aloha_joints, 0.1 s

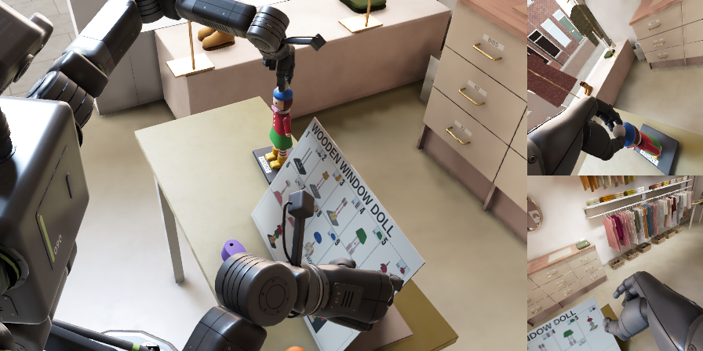R joints 86 50 -59 110 -121 65 -81, 570 -129 376, 28 71 -65, 93 -37 0, 24, tips 15 20 124, 15 74 125, 6 43 74, -10 40 66, -21 39 60. L joints 135 68 -127 102 68 -98 104, 458 492 269, 0 0 -100, -22 -98 0, 15, tips 16 -30 124, 25 -61 125, 5 -59 124, -10 -41 58, -21 -40 53. Torso joints 245. Base. Camera 424 -565 982, -1 72 -70, 100 2 1
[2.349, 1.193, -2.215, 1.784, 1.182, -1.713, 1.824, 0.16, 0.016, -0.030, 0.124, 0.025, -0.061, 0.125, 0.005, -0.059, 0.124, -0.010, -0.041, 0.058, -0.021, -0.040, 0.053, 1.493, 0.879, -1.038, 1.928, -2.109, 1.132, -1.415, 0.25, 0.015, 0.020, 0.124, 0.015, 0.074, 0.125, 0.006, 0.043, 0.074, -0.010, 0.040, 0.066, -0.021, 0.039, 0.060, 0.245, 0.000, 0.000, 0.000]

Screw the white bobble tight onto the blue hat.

[2.354, 1.222, -2.212, 1.808, 1.159, -1.676, 1.755, 0.00, 0.018, -0.060, 0.111, 0.021, -0.044, 0.119, 0.005, -0.045, 0.118, -0.010, -0.041, 0.057, -0.021, -0.041, 0.051, 1.493, 0.879, -1.038, 1.928, -2.109, 1.133, -1.415, 0.25, 0.015, 0.019, 0.124, 0.015, 0.074, 0.125, 0.006, 0.044, 0.074, -0.010, 0.040, 0.066, -0.021, 0.040, 0.060, 0.245, 0.000, 0.000, 0.000]
